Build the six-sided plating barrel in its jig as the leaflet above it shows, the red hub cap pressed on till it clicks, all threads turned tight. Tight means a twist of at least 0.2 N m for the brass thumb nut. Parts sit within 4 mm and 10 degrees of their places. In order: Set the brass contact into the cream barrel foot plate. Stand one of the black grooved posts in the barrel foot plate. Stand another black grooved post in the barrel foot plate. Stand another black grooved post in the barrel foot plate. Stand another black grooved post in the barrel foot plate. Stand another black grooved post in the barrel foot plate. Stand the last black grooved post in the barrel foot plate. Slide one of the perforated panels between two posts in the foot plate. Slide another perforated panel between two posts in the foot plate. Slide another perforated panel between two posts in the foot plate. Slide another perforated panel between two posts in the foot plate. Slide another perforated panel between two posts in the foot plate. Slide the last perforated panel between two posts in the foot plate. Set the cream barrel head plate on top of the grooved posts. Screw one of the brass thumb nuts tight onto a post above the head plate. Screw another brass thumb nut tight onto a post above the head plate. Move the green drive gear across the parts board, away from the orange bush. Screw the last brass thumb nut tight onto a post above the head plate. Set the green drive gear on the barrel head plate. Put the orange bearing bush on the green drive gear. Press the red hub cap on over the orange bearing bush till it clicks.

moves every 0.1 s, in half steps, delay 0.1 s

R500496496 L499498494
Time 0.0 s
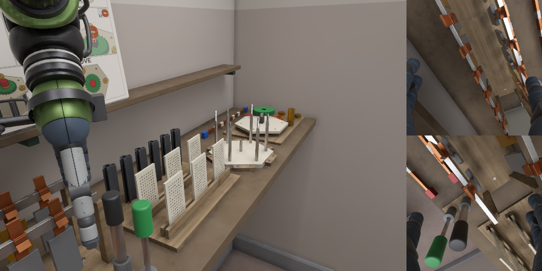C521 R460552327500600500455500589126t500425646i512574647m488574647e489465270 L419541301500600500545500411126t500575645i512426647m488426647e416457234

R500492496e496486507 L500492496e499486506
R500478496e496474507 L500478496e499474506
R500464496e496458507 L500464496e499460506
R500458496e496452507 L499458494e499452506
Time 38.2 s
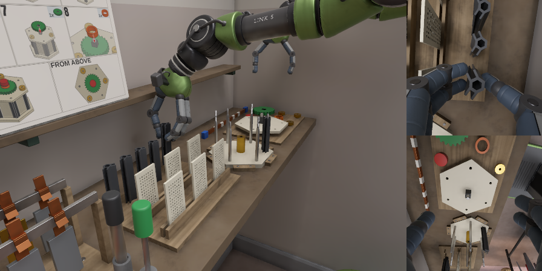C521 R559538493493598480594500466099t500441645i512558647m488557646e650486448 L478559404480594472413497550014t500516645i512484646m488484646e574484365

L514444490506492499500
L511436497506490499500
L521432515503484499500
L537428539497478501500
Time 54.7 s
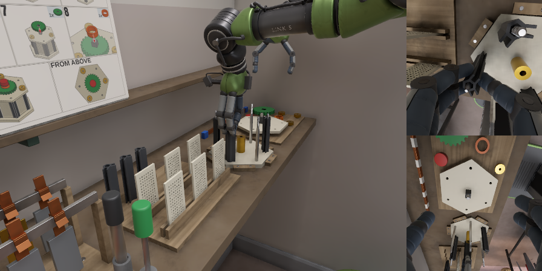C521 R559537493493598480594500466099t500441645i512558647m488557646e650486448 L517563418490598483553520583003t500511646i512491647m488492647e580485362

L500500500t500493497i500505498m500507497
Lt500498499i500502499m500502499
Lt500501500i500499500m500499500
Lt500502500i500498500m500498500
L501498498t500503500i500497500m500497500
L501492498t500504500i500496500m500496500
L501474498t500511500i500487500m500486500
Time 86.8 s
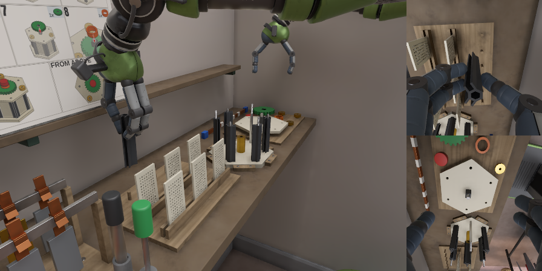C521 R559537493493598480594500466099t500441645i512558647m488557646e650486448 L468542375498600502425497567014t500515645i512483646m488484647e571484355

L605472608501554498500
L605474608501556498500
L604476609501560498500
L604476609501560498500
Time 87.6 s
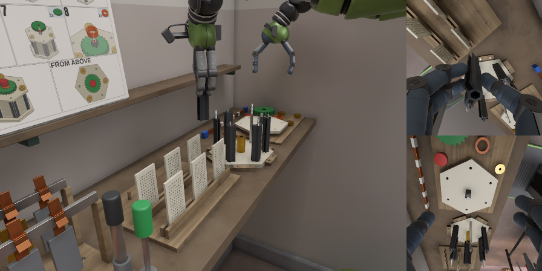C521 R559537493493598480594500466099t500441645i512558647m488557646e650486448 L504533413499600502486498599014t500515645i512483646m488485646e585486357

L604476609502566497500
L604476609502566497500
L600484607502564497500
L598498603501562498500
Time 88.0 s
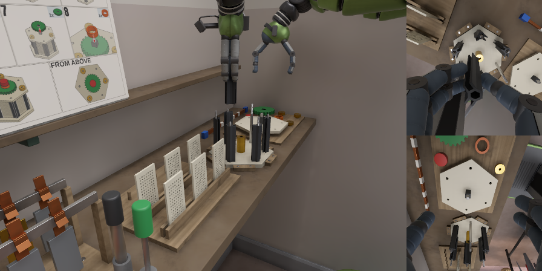C521 R559537493493598480594500466099t500441645i512558647m488557646e650486448 L520529430501600502520498598014t500515645i512483646m488485646e584486359

L580514583501552498500
L553532554501536498500
L525534525503520499500
L509524508
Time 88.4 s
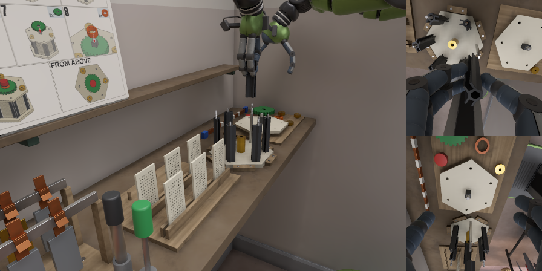C521 R559538493493598480594500466099t500441645i512558647m488557646e650486448 L534531445502600501550498587014t500515645i512483646m488485646e581485365

Lt500495498i500504498m500505498
L501502498501500498500
Lm500505499
L501498498i500504499
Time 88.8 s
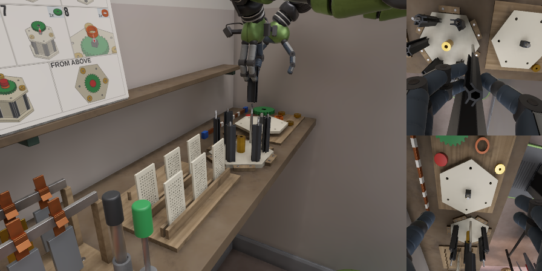C521 R559537493493598480594500466099t500441645i512558647m488557646e650486448 L535534446502600502553497585014t500515645i512483646m488484646e581485365

L503498499499506502500
L503502499496518502500
L504504500496522502500
hold
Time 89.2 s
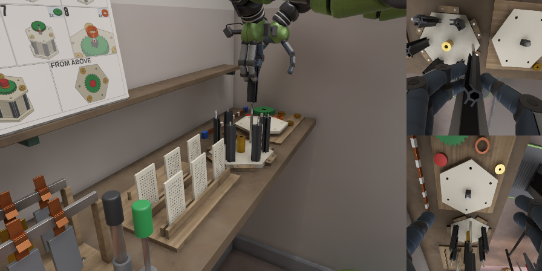C521 R560537493493598480594500466099t500441645i512558647m488557646e650486448 L535534446502600501556498583014t500515645i512483646m488484647e581485366

L502504501
L501506498
L501508498
L501508498
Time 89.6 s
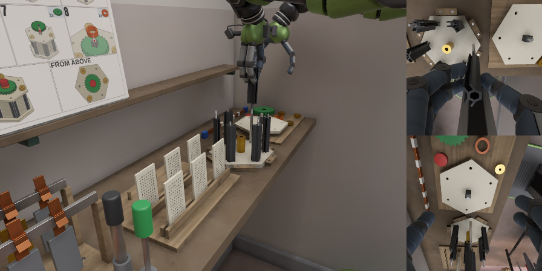C521 R559537493493598480594500466099t500441645i512558647m488557646e650486448 L535536447501600500562499579014t500515645i512483646m488484647e580484367

L501508498
Li500506498m500506497
Lt500494498m500507497
Lt500497499i500501500m500503499
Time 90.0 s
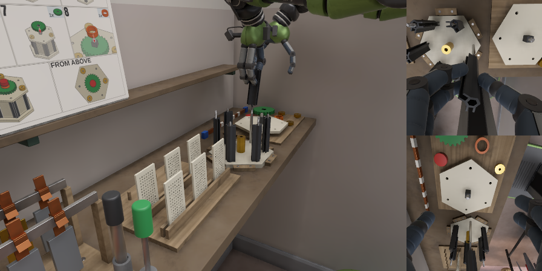C521 R560537493493598480594500466099t500441645i512558647m488557646e650486448 L535537447501600500562499579009t500513644i512485645m488486646e580484367

hold
hold
L502490497m500504499
L502482497t500497499
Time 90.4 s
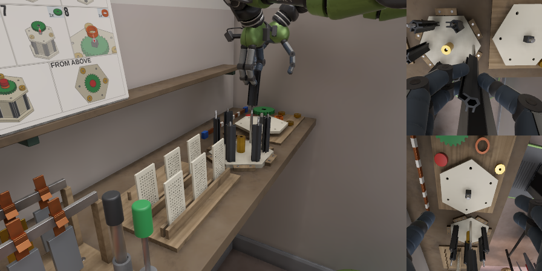C521 R559537493493598480594500466099t500441645i512558647m488557646e650486448 L535537447501600500562499579009t500512644i512485646m488486646e580484367

L501482498i500502500
hold
hold
Lt500496499
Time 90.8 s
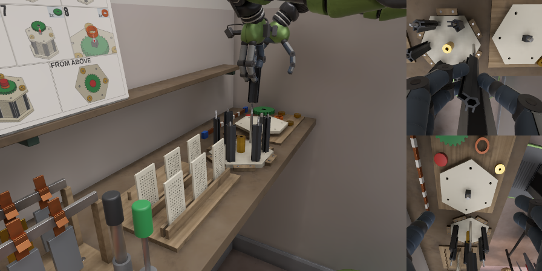C521 R559537493493598480594500466099t500441645i512558647m488557646e650486448 L535535446501600500562499579009t500512644i512485646m488487646e580484367

Li500502499
L501498498500506500500
L500502504492534497500
L498504511486560496500
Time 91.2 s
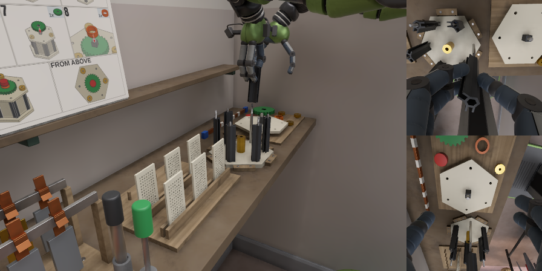C521 R560537493493598480594500466099t500441645i512558647m488557646e650486448 L535535446502600499566500575009t500512644i512486646m488486646e579484368

L497504512488556497500
Lt500495498i500503499m500505498
L500504500497512501500t500496499m500505499
L502506497
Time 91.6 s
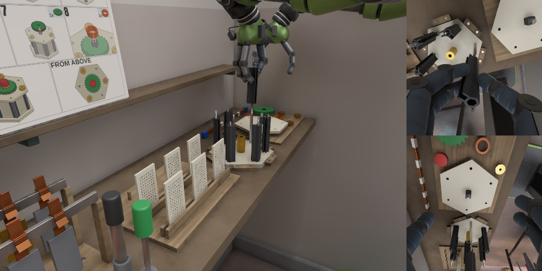C521 R559538494493598480594500466099t500441645i512558647m488557646e650486448 L534536448502600493582502557008t500512644i512486646m488486646e574482375

L502508497500500500500
L502510497i500502499
hold
hold
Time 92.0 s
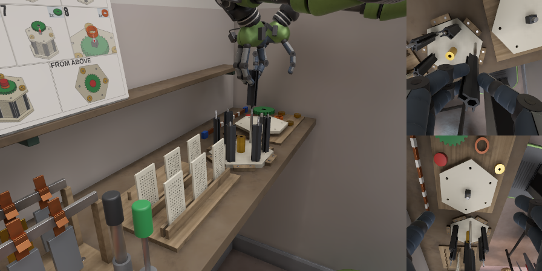C521 R560537493493598480594500466099t500441645i512558647m488557646e650486447 L534537448502600493582502556008t500512645i512486646m488487647e574482375

hold
hold
hold
hold
hold
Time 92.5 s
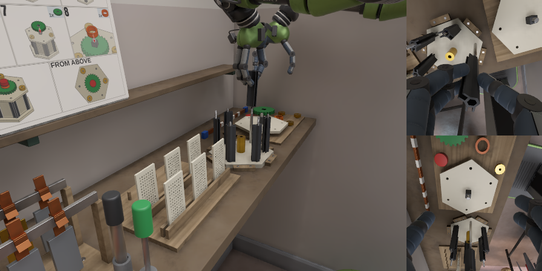C521 R559538493493598480594500466099t500441645i512558647m488557646e650486448 L534537448502600493582502557009t500512645i512486645m488487647e574482375

L501534498498502496500
L500570500496502495500
L500598500496502495500
L501604498
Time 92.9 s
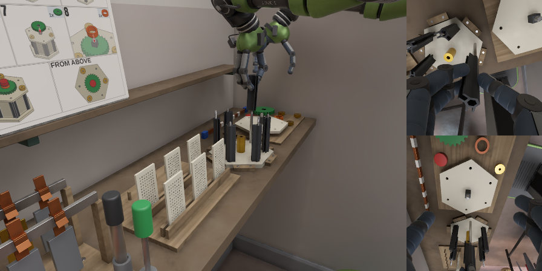C521 R560537493493598480594500466099t500441645i512558647m488557646e650486448 L534542448504600492583502556009t500512645i512486645m488487647e573481376

L501604498t500495498m500506498
L502598497t500494497i500503499
L504572498i500504499m500507497
L503542499t500493497
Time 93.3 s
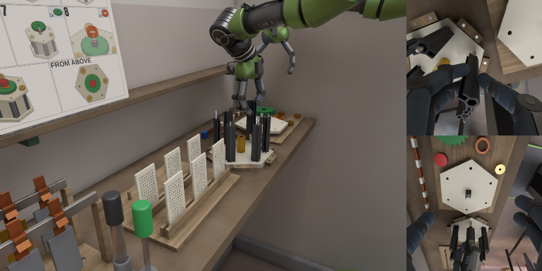C521 R559538493493598480594500466099t500441645i512558647m488557646e650486448 L534561448505599490583501556008t500512644i512486645m488487647e570480380

Lt500494498
L501504498t500495499m500506498
Lt500497499i500502500m500505498
Lt500496499
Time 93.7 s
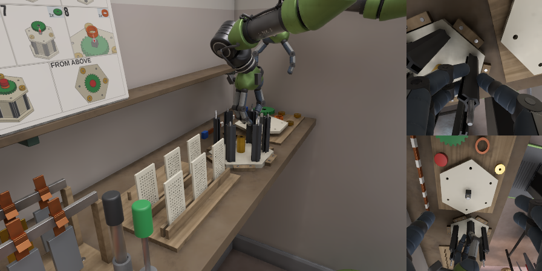C521 R559537493493598480594500466099t500441645i512558647m488557646e650486448 L534566448505599491583501556008t500512645i512486646m488487647e569479381

hold
Lt500497499m500504499
L501500498t500499500i500501500m500501500
Lt500501500i500499500m500499500
Lt500502500i500498500m500498500
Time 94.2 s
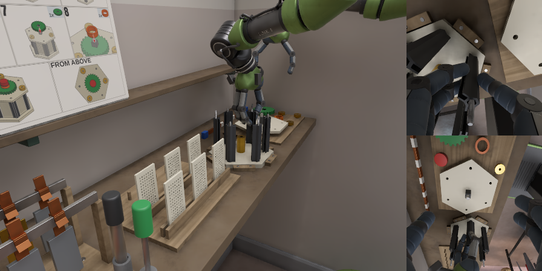C521 R560537493493598480594500466099t500441645i512558647m488557646e650486448 L534567448505599491583501556009t500512645i512485646m488486647e569479381

L501498498t500504500i500496500m500497500
L501496498t500505500i500495500m500496500
L501490498t500508500i500494500m500494500
L501472498i500497500
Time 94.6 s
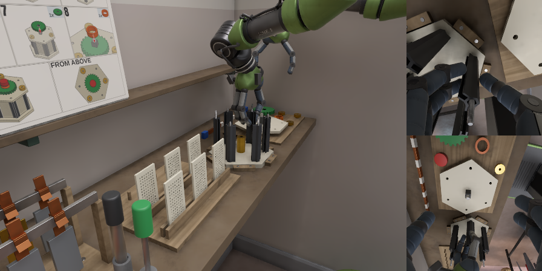C521 R559538493493598480594500466099t500441645i512558647m488557646e650486448 L534566448505599491583501556017t500517645i512481646m488483647e569479381

L501446498
L502420497
L502404497500498500500t500501500
L497406489500488500500
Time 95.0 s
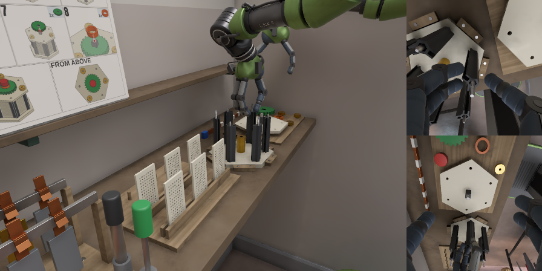C521 R559537493493598480594500466099t500441645i512558647m488557646e650486448 L534557448504600491583501556026t500522645i512479646m488479647e571480379

L491420476499472502500
L473446441496440502500
L457472407496408502500
L442492377496386502500
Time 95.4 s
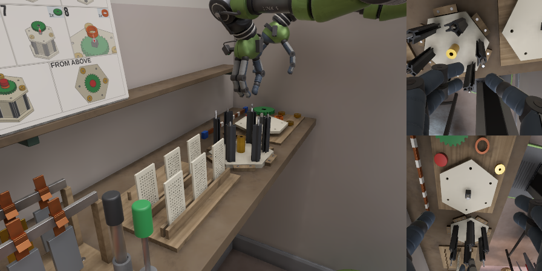C521 R560538494493598480594500466099t500441645i512558647m488557646e650486448 L531544442505599491568503573026t500522645i512479646m488479647e574482373

L437500367496376502500
L436506364495374504500i500499500
L435508365493372503500
L437512367492372502500
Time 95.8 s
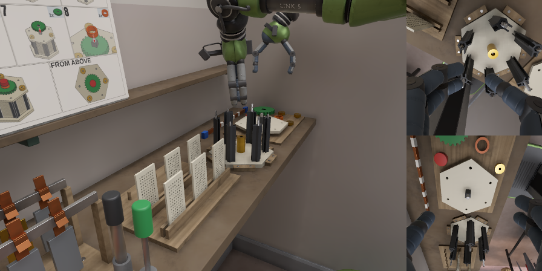C521 R559537493493598480594500466099t500441645i512558647m488557646e650486448 L521544420510599495501505600026t500522645i512479646m488478647e585486358

L438516372493374500500
L444528382493376500500
L452540399494386499500
L469550433496418500500
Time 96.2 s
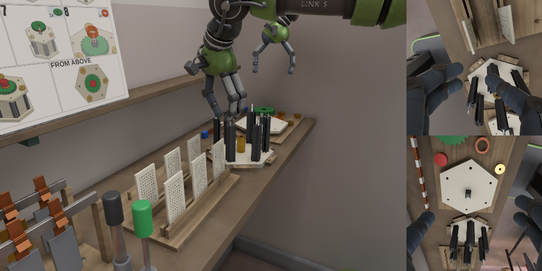C521 R559537493493598480594500466099t500441645i512558647m488557646e650486448 L510547398514599500432509573027t500522645i512478646m488478647e594486352

L484550464496452500500
L496536488
hold
hold
